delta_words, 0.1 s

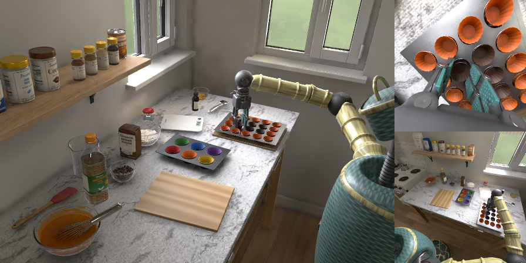R 249 849 1671, 0 100 0, 96 0 27, 38. Base. Camera 913, 2 48 88, 100 -4 0

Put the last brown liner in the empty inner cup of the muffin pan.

R right 1 down 4 tipaway 0 open 14 B500500500
